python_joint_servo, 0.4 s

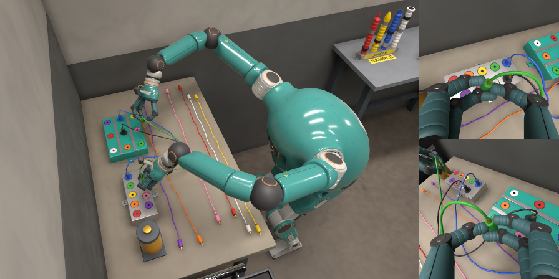R joints 140 92 -100 93 129 -50 73, 638 -257 144, 44 54 -72, 64 -75 -17, 0, tips 0 -9 129, 12 13 131, -12 -3 125. L joints 144 51 -99 83 -87 51 -47, 699 11 126, 54 -29 -79, -41 -91 6, 0, tips 0 9 129, 12 -13 132, -12 5 127. Torso joints 294. Base. Camera 708 741 1162, -22 -61 -76, -94 33 0
right.servo_j([2.437, 1.610, -1.740, 1.621, 2.246, -0.879, 1.283])
right.gripper.move(0.000)
right.move_thumb(0.000, -0.009, 0.129)
right.move_index(0.012, 0.013, 0.131)
right.move_middle(-0.012, -0.003, 0.125)
left.servo_j([2.516, 0.896, -1.728, 1.442, -1.512, 0.899, -0.819])
left.gripper.move(0.000)
left.move_thumb(0.000, 0.009, 0.129)
left.move_index(0.012, -0.013, 0.132)
left.move_middle(-0.012, 0.005, 0.127)
torso.move(0.294)
base.move(0.000, 0.000, 0.000)

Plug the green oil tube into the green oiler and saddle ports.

right.servo_j([2.148, 1.587, -1.654, 1.690, 2.510, -0.442, 1.057])
right.move_thumb(0.000, 0.011, 0.114)
right.move_index(0.012, -0.013, 0.113)
right.move_middle(-0.012, -0.010, 0.120)
left.servo_j([2.392, 0.799, -1.762, 1.409, -2.021, 0.568, -0.198])
left.move_thumb(0.000, -0.012, 0.112)
left.move_index(0.012, 0.012, 0.117)
left.move_middle(-0.012, 0.017, 0.117)
